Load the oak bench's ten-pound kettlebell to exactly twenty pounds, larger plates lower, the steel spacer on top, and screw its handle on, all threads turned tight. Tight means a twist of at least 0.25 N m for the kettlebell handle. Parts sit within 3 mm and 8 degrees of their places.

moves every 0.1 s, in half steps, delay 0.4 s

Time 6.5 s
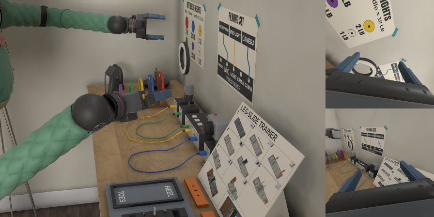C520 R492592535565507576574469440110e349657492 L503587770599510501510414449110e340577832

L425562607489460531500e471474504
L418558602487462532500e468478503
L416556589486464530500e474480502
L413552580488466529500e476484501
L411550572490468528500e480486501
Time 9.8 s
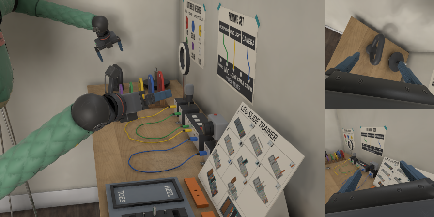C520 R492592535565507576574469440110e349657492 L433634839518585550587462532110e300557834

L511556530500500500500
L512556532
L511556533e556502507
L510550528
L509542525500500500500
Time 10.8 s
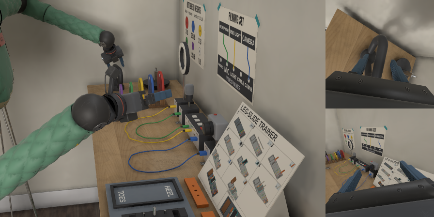C520 R493592535565507576574469440110e349657491 L438656853518585550587463532062e310559835

L498498496500500500473
hold
L498496496
L498484496
L498468496
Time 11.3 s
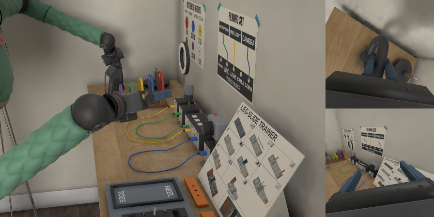C520 R492592535565507576574469440110e349657491 L439658854518585550587463532028e311559835

L499436498
L500410496
L500390491
L500392482
L502406461502502499500
L507428431502504499500e525488500
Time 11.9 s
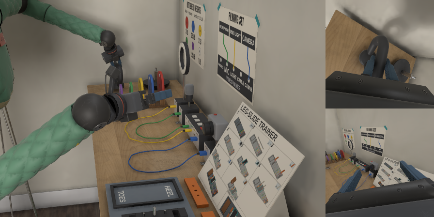C520 R493592535565507576574469440110e349657491 L439653854517585549587464532028e309559835

L510448402502506499500e537488501
L513458378500506500500e549488503
L512466365500506500500e558488503
L511468361500506500500e567486503
L511472358502506499500e572486503
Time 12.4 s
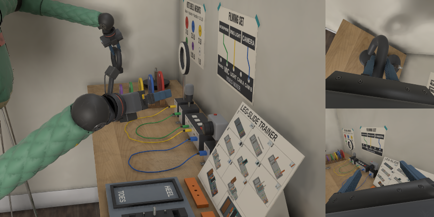C520 R492592535565507576574469440110e349657492 L439631847518585549588463531028e305556835

L511478370499506498500e571488501
L508484412499504498500e555492501
L501490463
hold
hold
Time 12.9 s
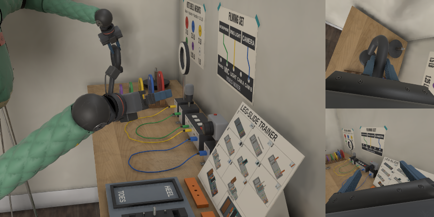C520 R493592535565507576574469440110e349657492 L441623815520585549589464527028e314553835

L503490442502504499500
L510486386502506499500
L514488350500508500500e610484490
Re519492490 L513490353500506500500e613484488
L511492358500506500500e613490483
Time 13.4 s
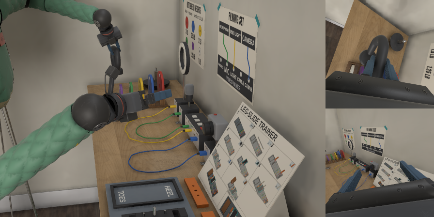C520 R492592535565507576574468440110e349657492 L442622805521585548589463526028e319552835

L510494359500506500500e623492476
L508502360500506500500e628494469
L510504359500508500500e632496460
L511510361500508500500e630504454
L511516361500506500500e632508446
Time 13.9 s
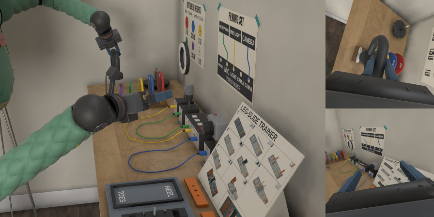C520 R493592534565507576574469440110e349657491 L445620774524585547591463521028e342548832

L510526364500506500500e630518438
L510530364500506500500e628524430
L509538367500506500500e618538429
L510540373500506500500e610540422
L507544376500506500500e601544422
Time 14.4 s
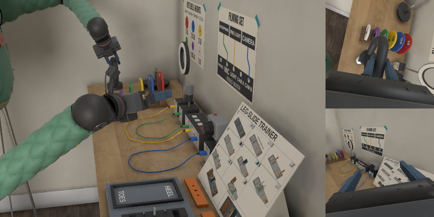C520 R493593535565507576574469440110e349657491 L447623740526585546592463516028e376547821

Re520492492 L506546391500506500500e583544427
L504548412500506500500e560544439
L501548434e541544454
L500544457e521538475
L498550474e508540489
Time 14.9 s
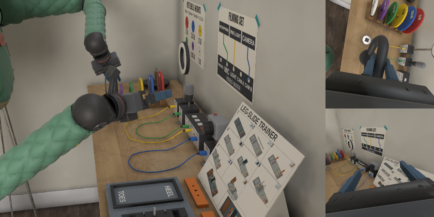C520 R493592535565507576574469440110e348657492 L450634707528585544592463511028e409554799

L499542489e497532499
L497540495e494526505
L498528496
L495524496
L497512495
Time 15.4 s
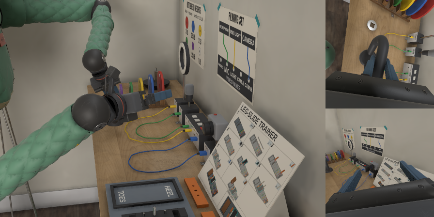C520 R493592535565507576574469440110e349657491 L450647692530585543593463509028e422564785

L498504496
L498498496
hold
hold
hold
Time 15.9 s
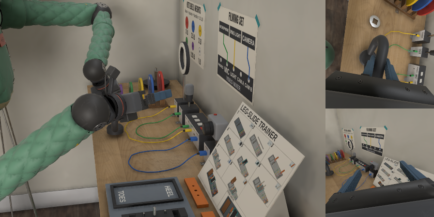C520 R492592535565507576574469440110e349657491 L450656691530585543593463509028e422570784

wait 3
L497498495
hold
hold
L498494496
hold
L498496496
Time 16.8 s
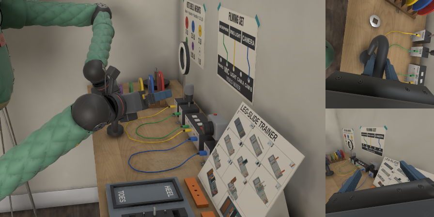C520 R492592535565507576574469440110e349657491 L450656691530585543593463509028e422570784

L496500497
L496502497
L498504496
L497504495
L497504495
L497502495
L498494496
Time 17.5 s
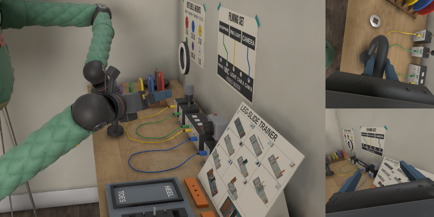C520 R492592535565507576574469440110e349657491 L450657692530585543593463509028e422571784

hold
hold
hold
hold
L497496495
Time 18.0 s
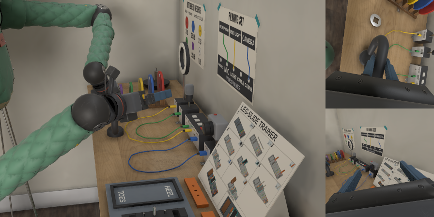C520 R492592535565507576574469440110e349657491 L450658691530585543593463509028e422571784

L497496495502500499534
L498500496
L498500496500502500500
hold
L496500497500500500500
L497496495
L494488489
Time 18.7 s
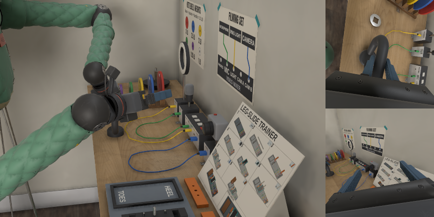C520 R492592535565507576574469440110e349657491 L450658691530585544592463509040e422571783

L488470481
L482448474
L481426472
L485412476500500500474e498452510
L498412501497500504500
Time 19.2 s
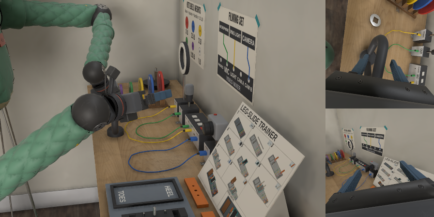C520 R492592535565507576574469440110e349657491 L450657691530585543593463508062e423571783

L517422532496500505500
R497500499 L533442566492498506500
L546458591491498509500
L554474603489498510500
L559480607489498510500e402482585
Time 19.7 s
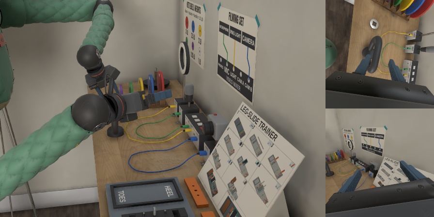C520 R492592535565507576574469440110e349657491 L447639687530586542593464508041e424561782

L559484607489500510500
L559488607491500509500
L557498608489498508500
L558504610489498508500
L558508610489500510500
